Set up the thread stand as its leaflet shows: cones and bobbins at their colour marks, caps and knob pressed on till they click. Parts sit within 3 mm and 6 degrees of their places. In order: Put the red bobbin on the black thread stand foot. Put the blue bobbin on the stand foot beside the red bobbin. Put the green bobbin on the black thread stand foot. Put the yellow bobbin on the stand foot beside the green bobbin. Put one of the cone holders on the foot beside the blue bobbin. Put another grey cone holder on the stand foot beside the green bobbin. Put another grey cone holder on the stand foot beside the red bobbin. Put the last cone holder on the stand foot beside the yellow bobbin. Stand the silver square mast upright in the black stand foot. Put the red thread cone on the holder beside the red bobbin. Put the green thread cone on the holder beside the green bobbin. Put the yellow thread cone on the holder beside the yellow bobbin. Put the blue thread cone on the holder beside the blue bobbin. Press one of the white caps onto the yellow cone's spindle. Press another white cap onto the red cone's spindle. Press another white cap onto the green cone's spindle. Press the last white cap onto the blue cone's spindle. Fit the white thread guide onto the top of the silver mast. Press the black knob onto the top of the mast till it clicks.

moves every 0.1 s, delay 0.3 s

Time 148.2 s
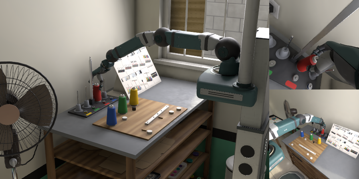C520 R444685774500600500418500557037t515520625i524572626m506572625e536597715

Rt500494500i500508500m500506500
Rt500496500i500505500
hold
hold
hold
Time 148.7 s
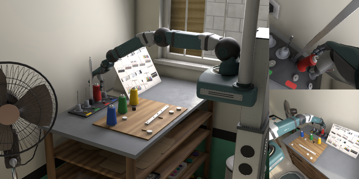C520 R444685774500600500418500557047t515515625i524578626m506578625e536597715

R500491500
R501480500
R505468497501499500500
R512461494
R525468487502498499500
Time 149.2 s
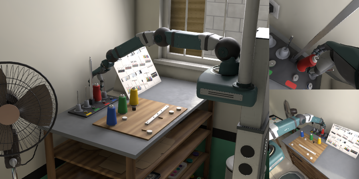C520 R444684774500600500418500557051t515514625i524580626m506580625e536595715

R537481480502496498500
R542493475503495497500
R543500472503495497500
R541504468503494497500
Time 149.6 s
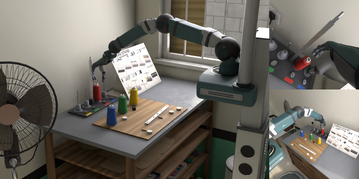C520 R449670771500600502417499555051t515514625i524580626m506580625e539576713

R537505463503493497500
R531505458503492497500
R526504456503491498500
R523505455503490498500
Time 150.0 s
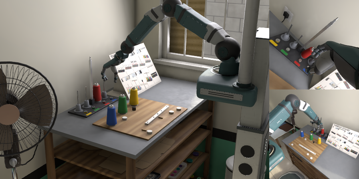C520 R467668759502600507413499548051t515514625i524580626m506580625e546556708

R520507456502490497500
R513509467501492498500
R507510480501495499500
R503508490
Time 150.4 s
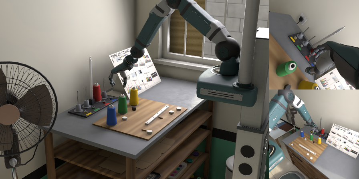C520 R479670741503599513407498536051t515514625i524580626m506580625e550547700

hold
hold
hold
hold
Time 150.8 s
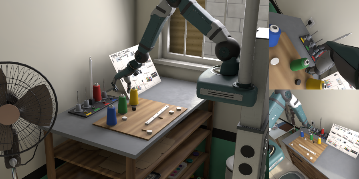C520 R483674731504599515404500529051t515514625i524580626m506580625e549545697

R500507500
R500515500
R500521500
R500523499
R500521499
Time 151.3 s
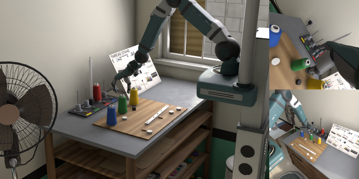C520 R483675731504599515404500529051t515514625i524580626m506580625e549546698

R500517499
R500509500
R500503500
hold
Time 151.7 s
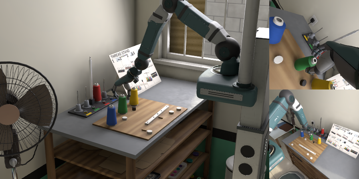C520 R483684731504599515404500529051t515514625i524580626m506580625e544553700

Rt500506500i500495500m500496500
hold
Rt500506500i500495500m500495501
Rt500504500i500496500m500496501
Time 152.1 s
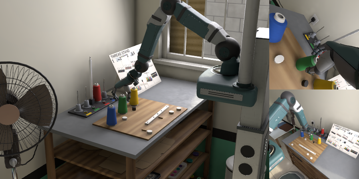C520 R483686731504599515404500529051t515514625i524580626m506580625e543554700

Rt500505499i499497499m500498499
Rt501513497i499493499m500495498
Rt501520495i499491498m500492497
Rt501516496
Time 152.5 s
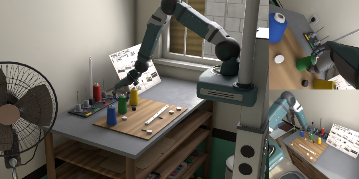C520 R483686731504599515404500529039t515520625i524573626m506574626e543554700

Rt501515497i499491498m500491498
Rt501512497m500492498
Rt501511498i499493499m500493499
R499499500t501509498i499495499m500496499
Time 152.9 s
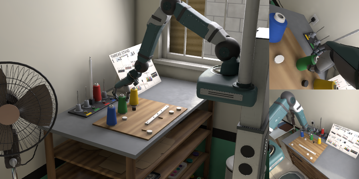C520 R483686731504599515404500529035t515523624i524572625m506574625e543554700

R493493503t500509499
R484486506500499500500t500508499i500496500m500497499
R472477511t500507499
R463469514500499500500
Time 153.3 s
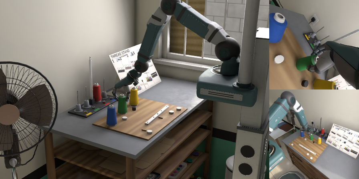C520 R483686731504599515404500529036t515522624i524572625m506573625e543554700

R459465515t500505499i499497499m500498499
R458465516500499500500t500503499i499498499
R458466516m500499500
R458466516500499501500t500505500m500498500
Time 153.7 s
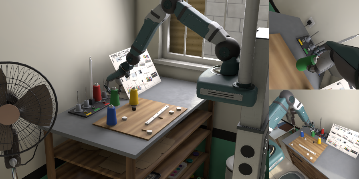C520 R470675736504599515404500527036t515522624i524572626m506574625e544553699

R458466516t501509499i500496500m500496500
R458467516t501513498i499494499m500494499
R456470517501499501500t501511498
R457475516t500509499m500496499
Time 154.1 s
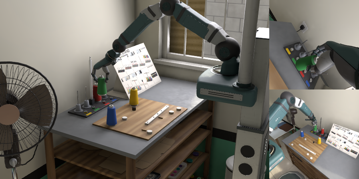C520 R452661743504599515404500526037t515521624i524572625m506574625e542555699

R467490512t500506499i500496499m500497499
R480503508t500505499i500497500
R491505504t500504499i500498500m500498499
hold
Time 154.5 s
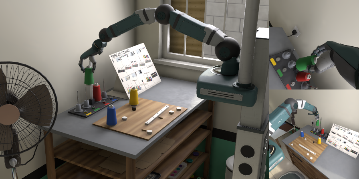C520 R434650750504599515403500525036t515522625i524572625m506573626e536566701

Rt500503500m500499500
R500500500500500500500i500498500
R500500500
Ri500499500
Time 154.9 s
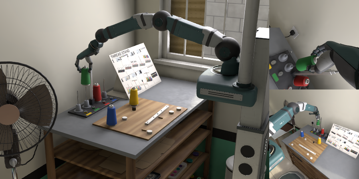C520 R430651751503599515403499525037t515521624i524572626m506573625e534574702

Rt501503499
hold
R500501500t500502499
R499506500t500502500
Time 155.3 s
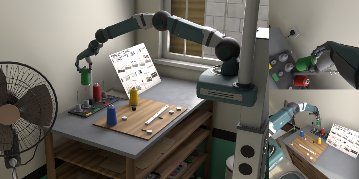C520 R430651751503599515403499525037t515521625i524572626m506574626e534574702

R499514500t500503499i499498499
R500525500t500505499i499497499m500497499
R500533500
R500539500t500508499i500496499m500496499
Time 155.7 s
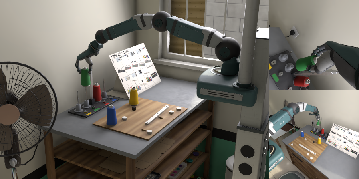C520 R430653751503599515403499525038t515520624i524572626m506574626e533575702

R500540500t501511498i500495499m500495498
R500540500t501512498
R500538500t501511499m500496499
R501531500t500510498
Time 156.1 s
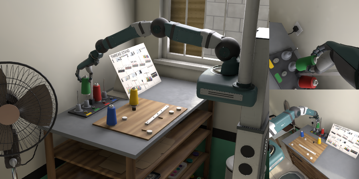C520 R430668751504599515403500525036t515521624i524571625m506573625e531582703

R500522500t500509498
R500511500t500507499i499496500m500497500
Rt500505500i499497500
hold
